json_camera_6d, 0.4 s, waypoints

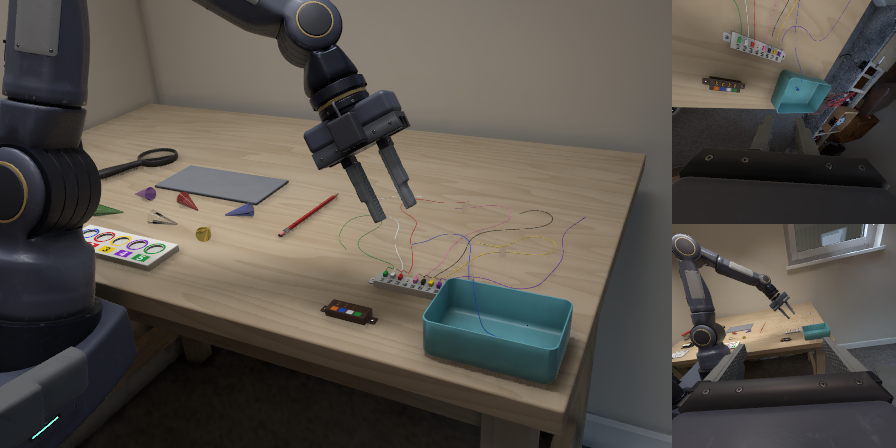R -179 56 319, 43 -29 86, 90 23 -38, 110. L 65 -22 764, 43 90 0, 84 -40 -37, 30. Camera 1282, -7 -89 -45
{"right": {"position": [-0.179, 0.056, 0.319], "rotation": [0.090, -0.930, -0.355, 0.897, 0.230, -0.377], "gripper": 0.110}, "left": {"position": [0.065, -0.022, 0.764], "rotation": [0.335, -0.158, 0.929, 0.837, -0.403, -0.370], "gripper": 0.030}}

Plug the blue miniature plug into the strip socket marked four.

{"right": {"position": [-0.178, 0.056, 0.319], "rotation": [0.089, -0.931, -0.355, 0.898, 0.229, -0.376], "gripper": 0.110}, "left": {"position": [0.129, 0.028, 0.743], "rotation": [0.420, -0.435, 0.797, 0.799, -0.238, -0.552], "gripper": 0.027}}
